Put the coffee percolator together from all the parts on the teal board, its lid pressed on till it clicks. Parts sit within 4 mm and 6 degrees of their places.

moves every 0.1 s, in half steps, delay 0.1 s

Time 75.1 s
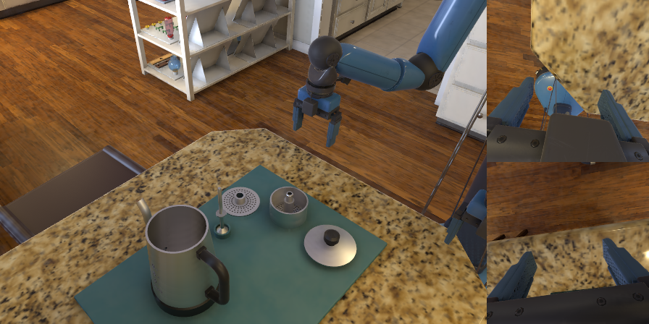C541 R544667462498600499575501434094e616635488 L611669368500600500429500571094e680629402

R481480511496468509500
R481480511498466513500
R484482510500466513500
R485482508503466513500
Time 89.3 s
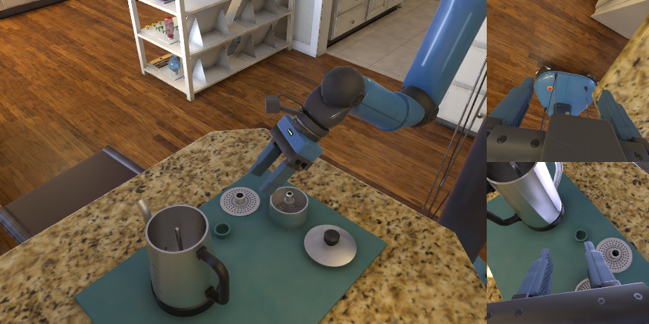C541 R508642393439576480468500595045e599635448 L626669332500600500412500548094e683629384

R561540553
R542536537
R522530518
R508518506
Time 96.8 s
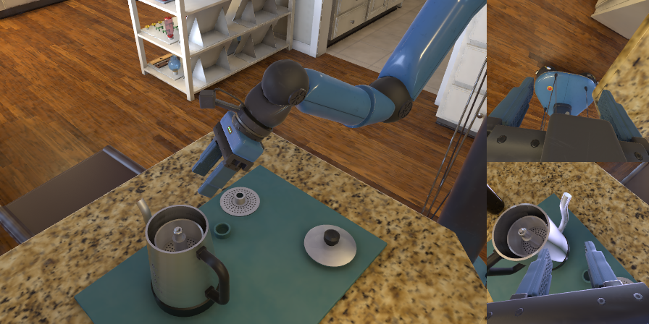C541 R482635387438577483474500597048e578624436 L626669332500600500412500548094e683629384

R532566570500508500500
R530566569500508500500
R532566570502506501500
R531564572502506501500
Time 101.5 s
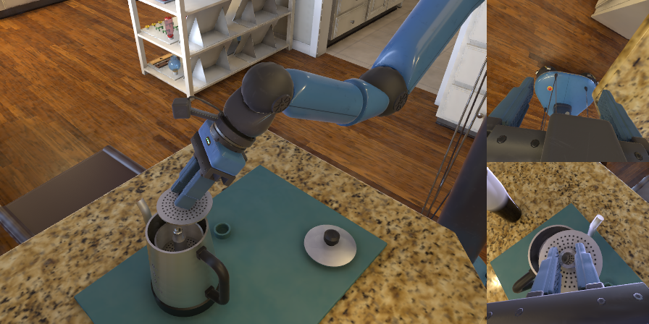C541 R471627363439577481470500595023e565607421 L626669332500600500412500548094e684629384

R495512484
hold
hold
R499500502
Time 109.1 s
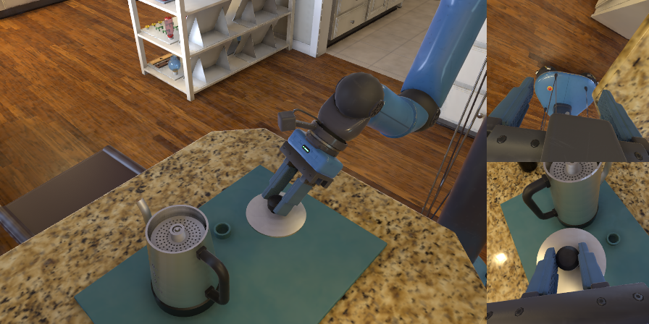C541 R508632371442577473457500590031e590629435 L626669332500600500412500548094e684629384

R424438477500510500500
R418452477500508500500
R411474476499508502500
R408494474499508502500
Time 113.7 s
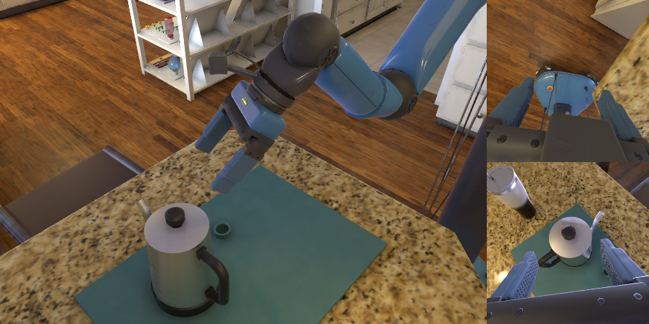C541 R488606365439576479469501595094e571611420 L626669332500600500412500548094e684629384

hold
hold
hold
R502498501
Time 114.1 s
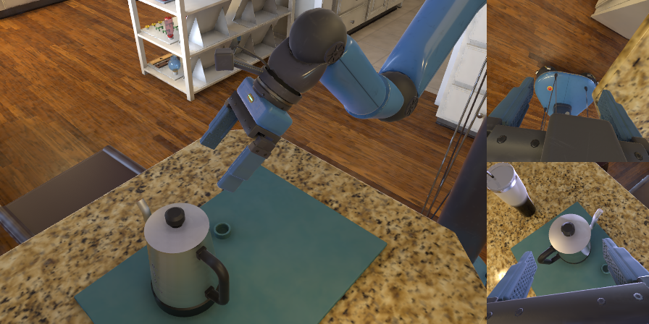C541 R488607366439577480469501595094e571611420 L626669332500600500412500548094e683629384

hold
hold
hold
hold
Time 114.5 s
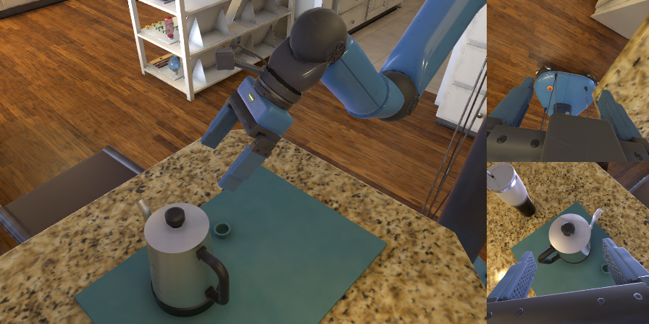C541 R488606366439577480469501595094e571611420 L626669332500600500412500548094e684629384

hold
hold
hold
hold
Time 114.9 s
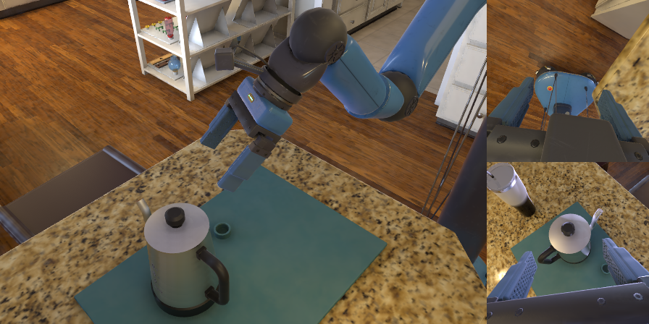C541 R488606366439577480469501595094e571611420 L626669332500600500412500548094e684629384

done
